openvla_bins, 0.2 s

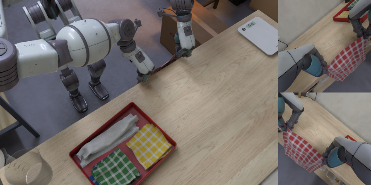R 10 -80 1085, -8 41 91, 71 66 -24, 0, tips 21 55 153, 31 67 156, 4 59 154. L 192 -187 1148, -7 41 91, -43 -84 34, 0, tips 21 -49 154, 30 -62 155, 6 -59 154. Base. Camera 1790, 0 -50 -87

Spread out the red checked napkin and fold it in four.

141 145 123 130 127 128 0 128 128 128 128 128 128 128 128 128 141 145 122 129 127 129 1 128 128 128 128 128 128 128 128 128 128 128 128
